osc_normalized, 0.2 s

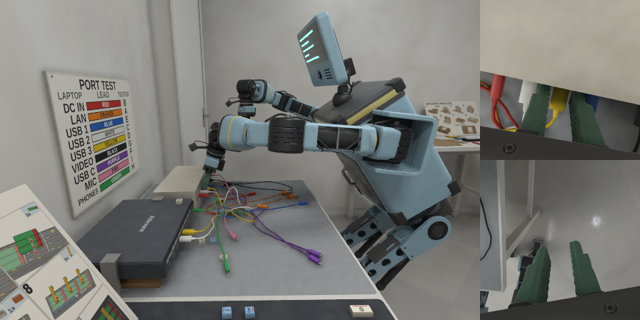R 511 -260 207, 3 2 -100, 35 -94 0, 23. L 669 98 58, 34 3 -94, 1 -100 -3, 22. Base. Camera 513 1049 398, 2 -97 -25, -100 -2 -3

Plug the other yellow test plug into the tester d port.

[0.000, 0.000, 0.000, 0.000, 0.000, 0.000, 0.58, 0.000, 0.000, 0.000, 0.000, 0.000, 0.000, 0.44, 0.000, 0.000, 0.000]
